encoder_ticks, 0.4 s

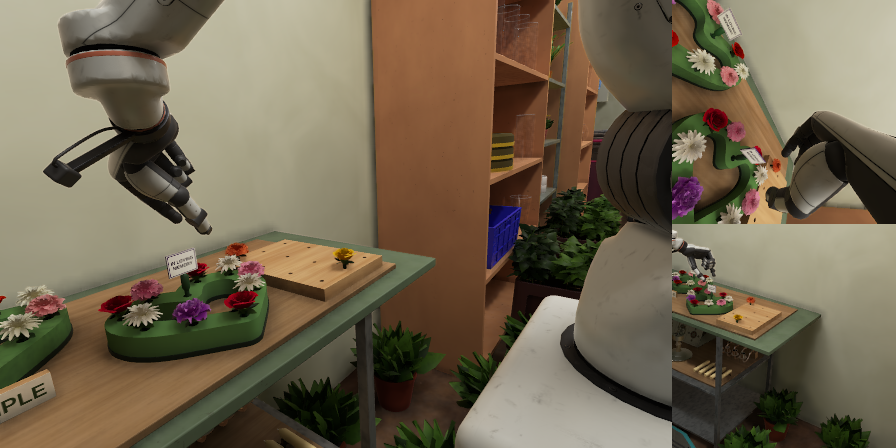R joints -28 19 106 -86 57 48, 673 119 196, 11 -57 -81, 99 4 11, 38, tips 21 25 177, 22 107 178, 9 62 106, -14 57 94, -30 55 85. Torso joints 516. Base. Camera 92 404 318, 64 -73 -24, -76 -65 -6
1727,2261,3254,1074,2692,2589,38,21,25,177,22,107,178,9,62,106,-14,57,94,-30,55,85,516,0,0,2048

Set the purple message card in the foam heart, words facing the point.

done
